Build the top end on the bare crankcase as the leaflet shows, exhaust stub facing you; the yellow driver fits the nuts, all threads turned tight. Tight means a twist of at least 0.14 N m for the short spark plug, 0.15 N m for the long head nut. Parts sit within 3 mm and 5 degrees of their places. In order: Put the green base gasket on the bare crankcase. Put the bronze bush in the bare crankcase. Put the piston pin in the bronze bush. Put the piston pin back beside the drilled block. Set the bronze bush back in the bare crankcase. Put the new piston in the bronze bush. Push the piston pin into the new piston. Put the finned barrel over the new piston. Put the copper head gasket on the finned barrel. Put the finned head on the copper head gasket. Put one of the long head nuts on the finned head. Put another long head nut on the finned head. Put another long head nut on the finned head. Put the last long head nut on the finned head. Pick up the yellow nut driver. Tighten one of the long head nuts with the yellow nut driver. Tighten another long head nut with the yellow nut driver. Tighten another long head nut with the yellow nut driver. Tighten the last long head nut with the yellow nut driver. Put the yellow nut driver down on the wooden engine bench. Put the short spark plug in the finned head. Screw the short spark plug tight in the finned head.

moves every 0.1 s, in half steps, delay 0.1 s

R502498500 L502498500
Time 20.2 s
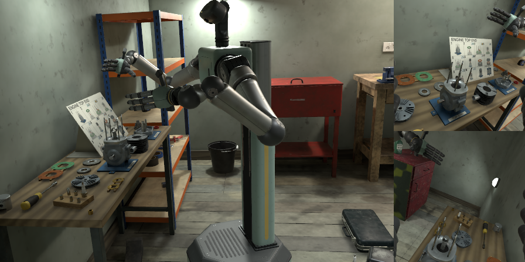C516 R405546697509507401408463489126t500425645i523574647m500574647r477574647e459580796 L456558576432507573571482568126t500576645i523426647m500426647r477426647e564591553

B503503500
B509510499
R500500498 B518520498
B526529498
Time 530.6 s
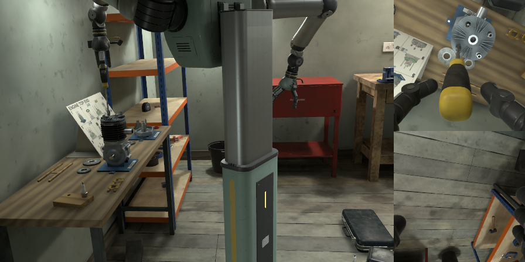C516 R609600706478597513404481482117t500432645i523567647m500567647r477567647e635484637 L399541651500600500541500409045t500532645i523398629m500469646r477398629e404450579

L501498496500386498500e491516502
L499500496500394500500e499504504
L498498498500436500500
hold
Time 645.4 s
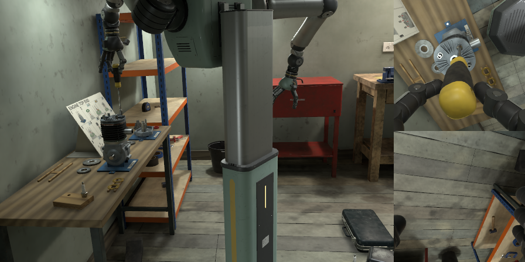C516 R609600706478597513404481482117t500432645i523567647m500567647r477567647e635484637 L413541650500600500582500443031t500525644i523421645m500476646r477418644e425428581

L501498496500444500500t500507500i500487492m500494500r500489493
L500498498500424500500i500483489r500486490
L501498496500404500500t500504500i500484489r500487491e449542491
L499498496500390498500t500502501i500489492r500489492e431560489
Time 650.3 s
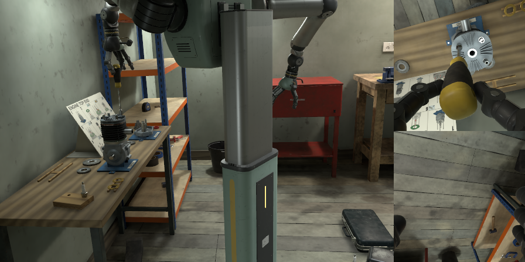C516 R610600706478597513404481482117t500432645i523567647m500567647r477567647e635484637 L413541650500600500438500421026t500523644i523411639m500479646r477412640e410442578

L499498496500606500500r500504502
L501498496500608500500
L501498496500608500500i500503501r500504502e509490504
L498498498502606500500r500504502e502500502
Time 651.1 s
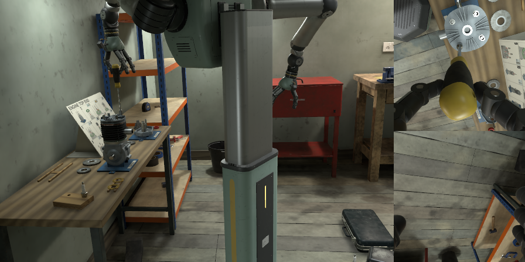C516 R609600706478597513404481482117t500432645i523567647m500567647r477567647e635484637 L413542650500600500424500565026t500522644i523420644m500479646r477421644e414437579

L501498496500608500500e502502502
L501498496500608500500e504498501
L501498496502606500500e502500502
L501498496502608500500e498504502
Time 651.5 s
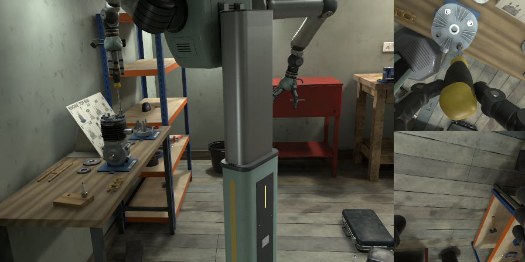C516 R609600706478597513404481482117t500432645i523567647m500567647r477567647e635484636 L413542650501600500495500600026t500522644i523422645m500479646r477422645e414437579

L499498496500608500500e502500502
L499498496500608500500e501502504
L500498498502608502500e502500502
L500498498502608500500e502500502
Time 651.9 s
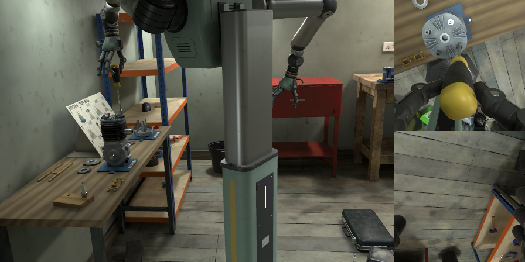C516 R610600706478597513404481482117t500432645i523567647m500567647r477567647e635484636 L413542650500600500569500572026t500522644i523422645m500479646r477422645e414437579

L501498496500608500500e502500502
L501498496500608500500e503498503
L501498496502608500500
L501498496502604500500
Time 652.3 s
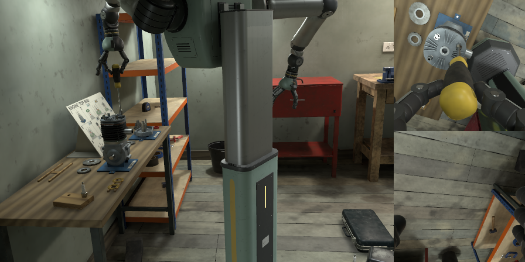C516 R609600706478597513404481482117t500432645i523567647m500567647r477567647e635484637 L413542650501600500600499498026t500522644i523422645m500479646r477422645e415436579

L501498496500584502500
L501498496500566500500
L500498498502558500500e539472511
L500498498502550500500e565458519
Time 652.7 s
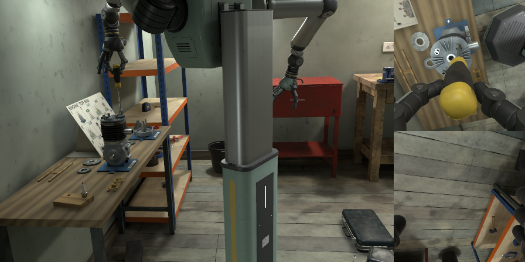C516 R609600706478597513404481482117t500432645i523567647m500567647r477567647e635484637 L413542650500600500584500446026t500522644i523422645m500479646r477422645e421431580

L501498496500528500500
hold
hold
hold
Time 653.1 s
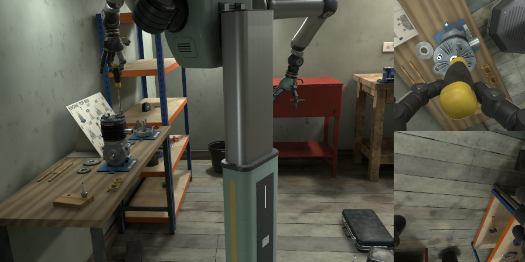C516 R610600706478597513404480482117t500432645i523567647m500567647r477567647e635484636 L413542650500600500577500436026t500522644i523422645m500479646r477422645e426427582

hold
Lt500482493m500528488r500501500
L503498497t500492498m500513496
Lt500501500m500500501r500499500
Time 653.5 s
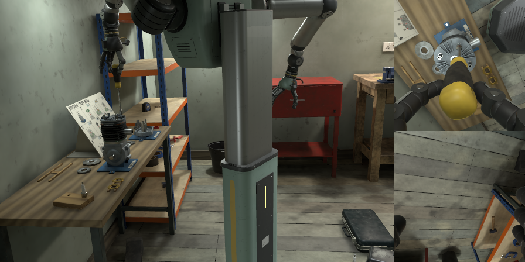C516 R610600706478597513404481482117t500432645i523567647m500567647r477567647e635484636 L413542650501600500577499436027t500523644i523422645m500478646r477423645e426427582

L501498496500498502500m500499500r500499500
L499498496500494502500
L499500496502490500500t500500499m500500499
L499500496502480500500t500502500m500499500
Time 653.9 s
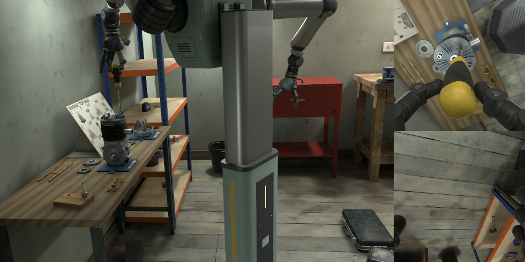C516 R610600706478597513404481482117t500432645i523567647m500567647r477567647e635484636 L413542650500600500579500439031t500524645i523422645m500476647r477421645e426427582

L501498496500466500500t500506500i500495498m500495500r500496498
L501498496500444498500t500508500i500486492m500493500r500487492
L500498498500424498500t500506500i500483491r500486492
L498498498500404500500i500484490m500497500r500487492e447542490
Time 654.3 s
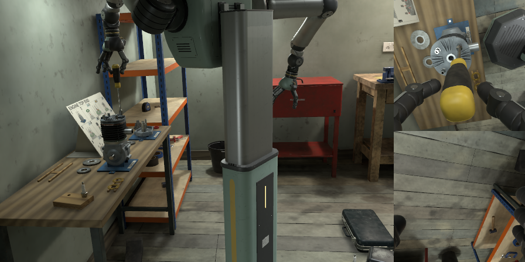C516 R610600706478597513404481482117t500432645i523567647m500567647r477567647e635484636 L413542650500600500597500475042t500531644i523410639m500470647r477412639e422430580

L499498496500390500500i500488491r500490493e431560489
L497500493500382498500i500495495r500491493
L499500494500382498500i500496496r500493494
L503498497500384500500r500495496
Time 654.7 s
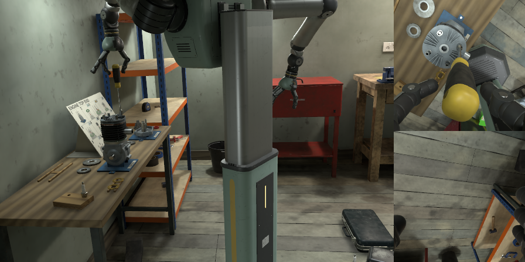C516 R609600706478597513404481482117t500432645i523567647m500567647r477567647e635484636 L413542649500600500582499557044t500532644i523403634m500470647r477400631e411440578

L503498497500382500500i500493494
L501498496500382500500
L501498496500382498500i500496496e489520504
L499500496500382498500i500498498
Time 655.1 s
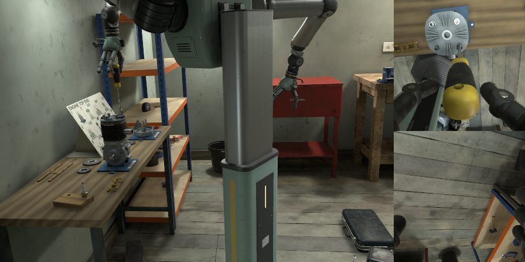C516 R610600706478597513404480482117t500432645i523567647m500567647r477567647e635484637 L413541650500600500508500600044t500532644i523398630m500470647r477397629e407445578

L499500496500382498500
L501500496500382500500e493518505
L501498496500382500500e503502507
L502498498500384500500e505496505
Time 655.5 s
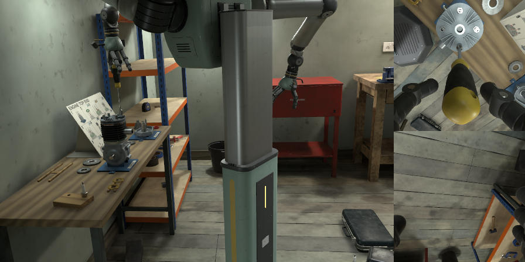C516 R609600706478597513404481482117t500432645i523567647m500567647r477567647e635484636 L413542649500600500427500569044t500532644i523397629m500470647r477397629e405449578

L502498498500382498500e503498505
L501498496500382498500e500504502
L499498496500382500500e502500502
L499498496500382500500e502500502
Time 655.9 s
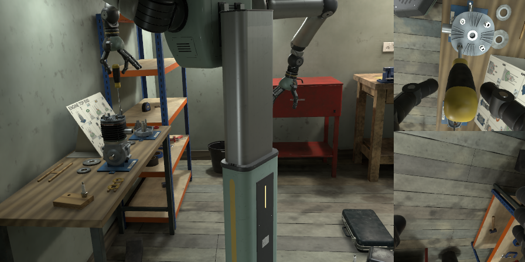C516 R609600706478597513404481482117t500432645i523567647m500567647r477567647e635484637 L413542650500600500401500487044t500532644i523397629m500470647r477397629e405449578

L499498496500382498500e502500502
L501500496500382498500e500502502
L501498496500384500500e503496503
L501498496500382500500e500502502
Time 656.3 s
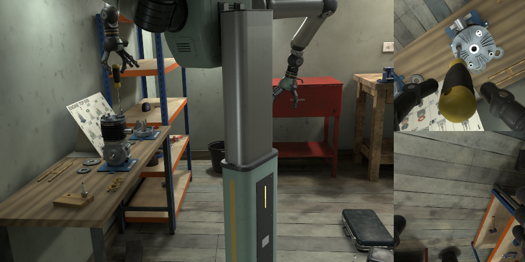C516 R610600706478597513404481482117t500432645i523567647m500567647r477567647e635484637 L413542650500600500448500414044t500532644i523397629m500470647r477397629e405448578

L501498496502382500500e502500502
L500498498502382498500e500504502
L501498496500382498500e502502502
L499500496500382498500e499506504
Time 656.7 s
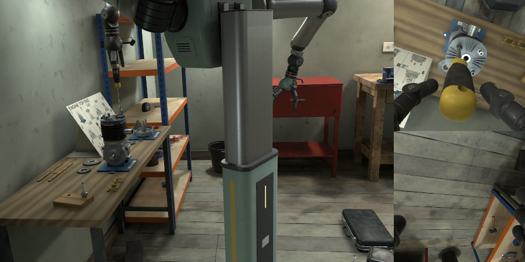C516 R609600706478597513404481482117t500432645i523567647m500567647r477567647e635484637 L413541650500600500534500406044t500532644i523397629m500470647r477397629e405449578

L499500496500390500500
L501498496500430500500
hold
hold
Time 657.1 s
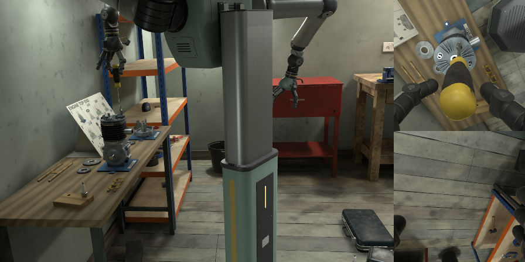C516 R609600706478597513404481482117t500432645i523567647m500567647r477567647e635484637 L413541650500600500577500436044t500532644i523397629m500470647r477397629e403451578

L501500496500500500500
hold
Lt500499500m500502500
L499498496t500496500m500505500
hold
L499496496500502500500t500496500m500505500
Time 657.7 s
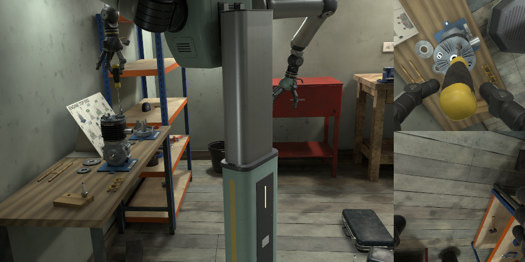C516 R609600706478597513404481482117t500432645i523567647m500567647r477567647e635484637 L413542650500600500577500436039t500529645i523397629m500473647r477397629e403451578

Lt500496500m500505500
L501498496502506500500t500496500m500505500
L501500496502510500500t500496500m500505500
L501498496500520500500t500496500m500502500
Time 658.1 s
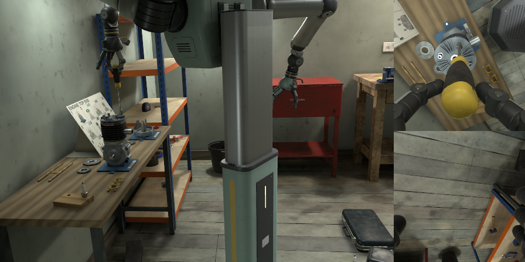C516 R610600706478597513404481482117t500432645i523567647m500567647r477567647e635484637 L413541649500600500574500433031t500526645i523397629m500478647r477397629e403451577

L500498498500536500500t500496499i500502502m500509497r500502502
L500500498500566500500t500491497i500506505m500516494r500506505e513482505
L501500496500594500500t500488496m500521492
L501498496500606502500t500486495i500506505m500522491r500506505
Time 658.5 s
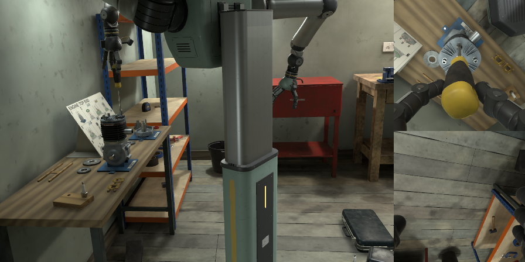C516 R609600706478597513404481482117t500432645i523567647m500567647r477567647e635484637 L413542650500600500535500406027t500524644i523402633m500479646r477402633e405448578

L501498496502608502500t500484495i500506505m500525490r500506505e518474504
L500498498500608500500t500482493i500506505m500527488r500507505
L501498496500608500500t500481493i500507505m500529487r500507505
L498498498500606500500t500480492m500530486e522474503
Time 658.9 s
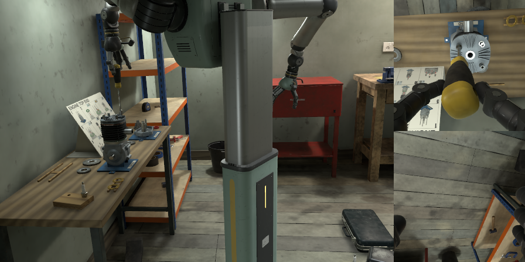C516 R610600706478597513404481482117t500432645i523567647m500567647r477567647e635484637 L413542650500600500456500410026t500524644i523408638m500480646r477409639e409443578

L499498496500608500500r500506503
L501498496500608502500i500503502
L501498496502606502500i500503502r500504502
L501498496500608500500r500506503e512488503
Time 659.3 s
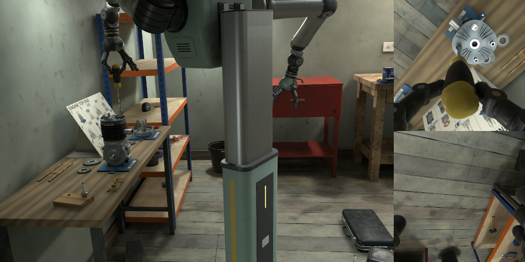C516 R610600706478597513404481482117t500432645i523567647m500567647r477567647e635484636 L413542650500600500405500470026t500524644i523412641m500480646r477415642e413437578

L499498496500608500500e505496503
L498498498500608500500e502502502
L500498498500606502500r500504501e500504502
L501498496502608502500e500502502
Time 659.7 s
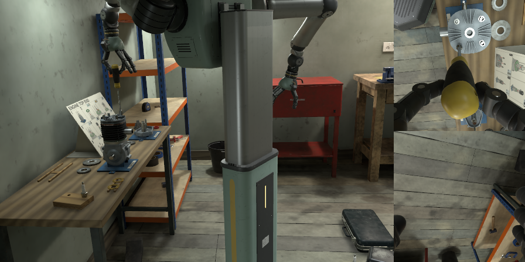C516 R609600706478597513404481482117t500432645i523567647m500567647r477567647e635484636 L413542650500600500413500549026t500524644i523414642m500480646r477421645e413437579

L501498496500608500500e503496503
L501498496500608500500e501500504
L500498498502606502500e502500502
L501498496502606502500e502500502
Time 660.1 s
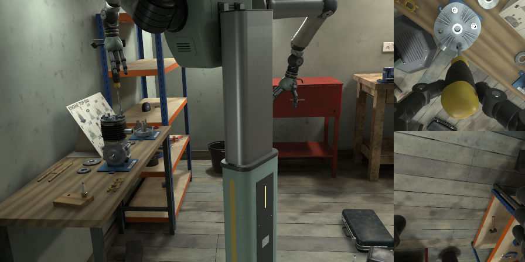C516 R610600706478597513404481482117t500432645i523567647m500567647r477567647e635484637 L413542650500600500475500597026t500524644i523414642m500480646r477423645e413437579

L501498496500608502500e502502502
L501498496500608500500
L501498496500608500500e502500502
L499498496500610502500e500502502
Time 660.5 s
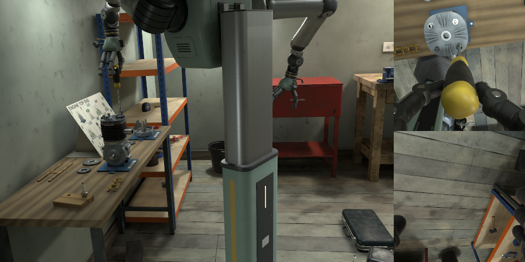C516 R609600706478597513404481482117t500432645i523567647m500567647r477567647e635484637 L413542649500600500554500584026t500524644i523414642m500480646r477423645e414437579

L498498498500608500500e502502502
L500498498500608500500e498504502
L501498496502608502500
L501498496502608502500
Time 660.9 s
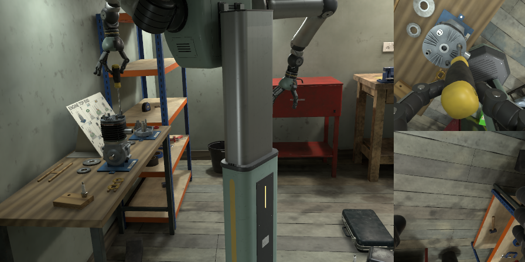C516 R609600706478597513404481482117t500432645i523567647m500567647r477567647e635484636 L413542650500600500598500519026t500524644i523414642m500480646r477423645e414436579

L501498496500604500500
L501498496500586500500
L501498496500566500500
L500498498500558500500e536476512
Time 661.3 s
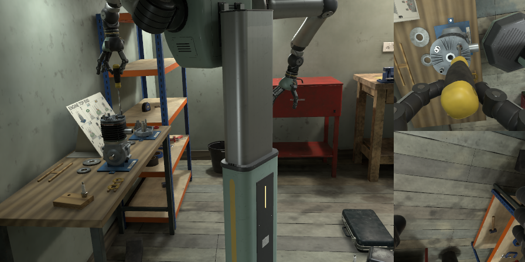C516 R610600706478597513404481482117t500432645i523567647m500567647r477567647e635484637 L413542650500600500589500455026t500524644i523414642m500480646r477423645e418432580

L500498498500550500500e561462520
L501498496500528502500
hold
hold
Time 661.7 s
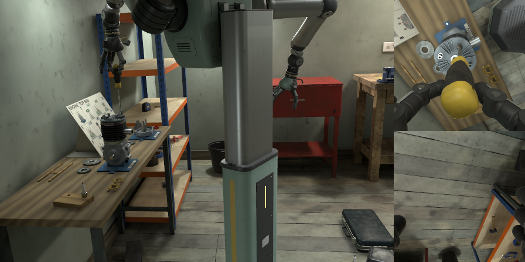C516 R610600706478597513404480482117t500432645i523567647m500567647r477567647e635484637 L413542650499600500576500435026t500523644i523414642m500480646r477423645e427427582

hold
hold
Lt500482494m500527488
L503498497502500498500t500492498m500513496e504498501
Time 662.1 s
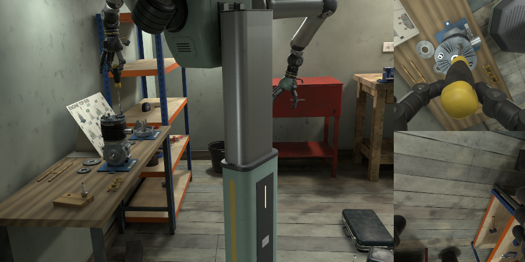C516 R609600706478597513404481482117t500432645i523567647m500567647r477567647e635484637 L413542649500600500577500436026t500523644i523414642m500480646r477423645e426427582

Lt500501500m500501500
L501498496500498500500m500499500
L499500496500494500500
L498500498500490498500t500500499
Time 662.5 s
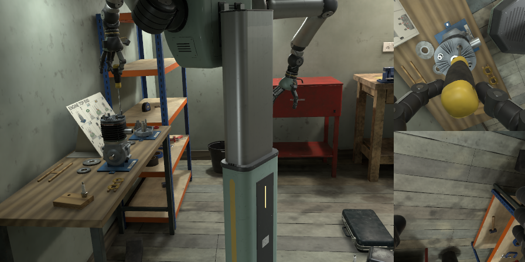C516 R610600706478597513404480482117t500432645i523567647m500567647r477567647e635484637 L413542650500600500578500437030t500525644i523414642m500478646r477423645e427427582

L501498496500480498500t500502500i500498499m500498500r500497499
L501498496500466500500t500506500i500495497m500493500r500493497
L501498496500444500500t500508501i500492495m500492500r500484492
L501498496500424500500t500506501i500491493r500484490e468522495
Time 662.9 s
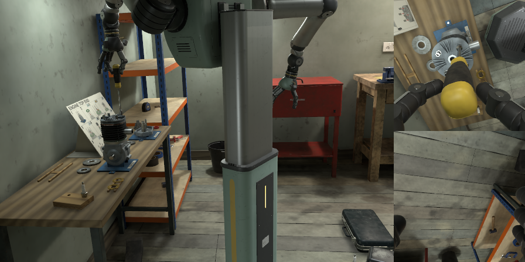C516 R609600706478597513404481482117t500432645i523567647m500567647r477567647e635484637 L413542649501600500592500460039t500529644i523410639m500473646r477415642e424428581

L500498498500404498500t500503501i500494495r500485490e441544489
L499500496500390498500i500494496r500490492e431560489
L497500493498384498500r500493494
L497498495498384500500r500496497
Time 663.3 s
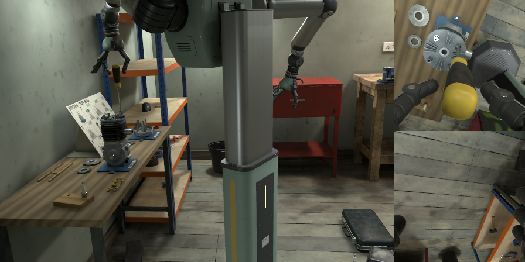C516 R609600706478597513404481482117t500432645i523567647m500567647r477567647e635484637 L413542649501600501593499538045t500533645i523405635m500470646r477400631e412438578

L501498496500382500500i500493494
L505498497500382500500r500499499
L503498497498384498500
L501500496500382498500e489522504
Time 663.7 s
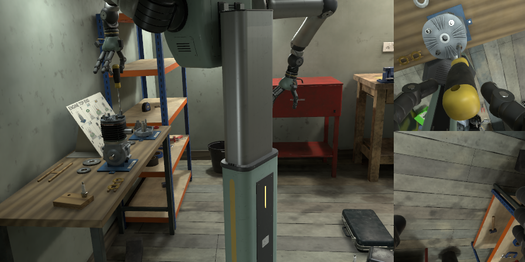C516 R610600706478597513404480482117t500432645i523567647m500567647r477567647e635484637 L413542650501600500529499596045t500533645i523398630m500470646r477400631e407445578

L497500495500382500500
L499498496498382500500r500498498
L501498496500382498500e491518504
L501500496500382498500r500498498e500502502
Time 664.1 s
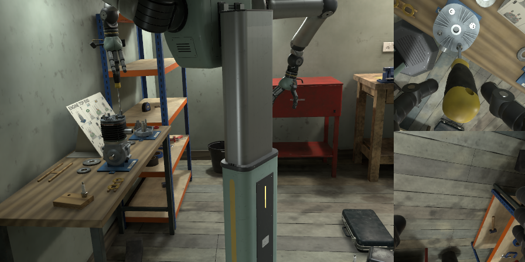C516 R609600706478597513404481482117t500432645i523567647m500567647r477567647e635484636 L413542649500600501444500583045t500533645i523398630m500470646r477402633e404449577

L501498496500384498500
L501498496498382500500r500498498e503502505
L500500498498382500500e505498505
L500498498500382500500e502500502
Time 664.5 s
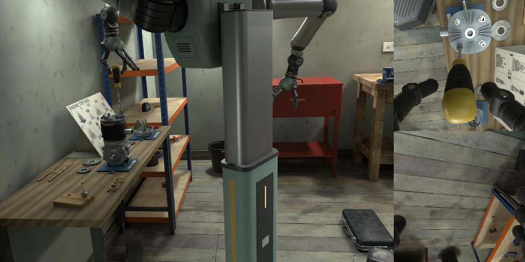C516 R609600706478597513404481482117t500432645i523567647m500567647r477567647e635484636 L413542649500600500400500509045t500533645i523398630m500470646r477404635e404449578

L501498496500382498500e500502502
L499498496500382498500e504494501
L499498496500382498500r500495496e503498503
L501498496500382498500e501502504
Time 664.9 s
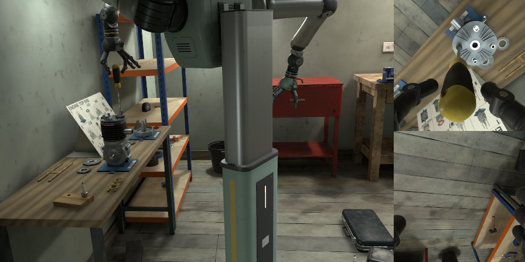C516 R609600706478597513404481482117t500432645i523567647m500567647r477567647e635484636 L413542649500600500430501428045t500533645i523398630m500470646r477404635e404449577

L501498496500382500500e499504504
L501500496500382500500r500496496e503496503
L501500496500382498500r500497497e502502502
L500498498500382498500r500497497e502500502
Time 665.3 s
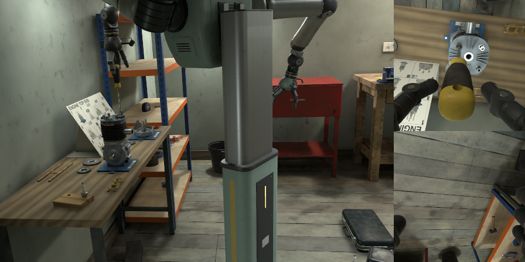C516 R609600706478597513404481482117t500432645i523567647m500567647r477567647e635484637 L413542649500600500512500401045t500533645i523398630m500470646r477401632e404449577

L501498496500382498500e499504504
L501498496500392498500
L499500496500432500500
hold
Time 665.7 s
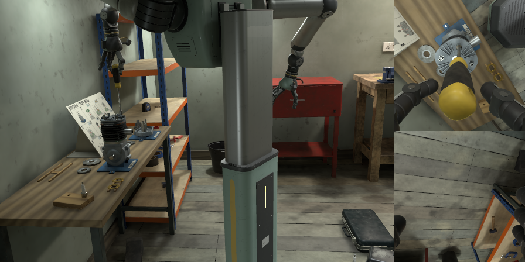C516 R610600706478597513404481482117t500432645i523567647m500567647r477567647e635484637 L413542650500600500576500435045t500533645i523398630m500470646r477401632e403451577

L501498496500496500500
hold
hold
Lt500498500m500501500
L499498496500502500500t500495500m500505500
